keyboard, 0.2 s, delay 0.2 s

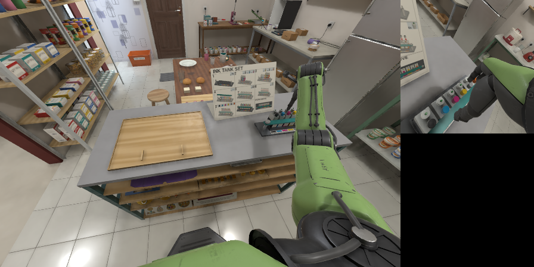R 488 419 569, 0 100 0, 85 0 53, 51, tips 15 1 124, 15 91 126, 6 44 74, -10 40 66. Base. Camera 584, 0 75 66, 100 0 0

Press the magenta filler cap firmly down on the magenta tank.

> x24 thumb 0 6 0 index 0 -6 0
